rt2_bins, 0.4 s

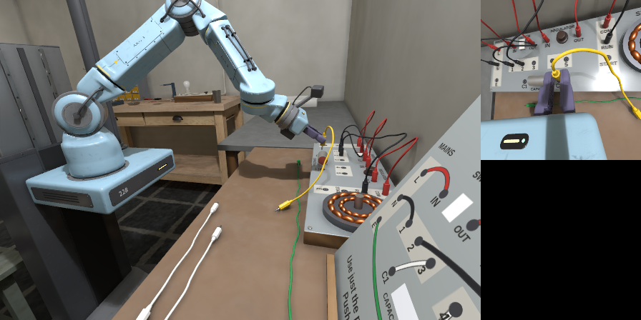R 696 120 130, 79 15 -59, 12 -99 -10, 11. Base. Camera 693 -494 304, -31 88 -35, 95 31 -7

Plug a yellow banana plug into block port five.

0 168 132 95 114 115 135 255 128 128 128
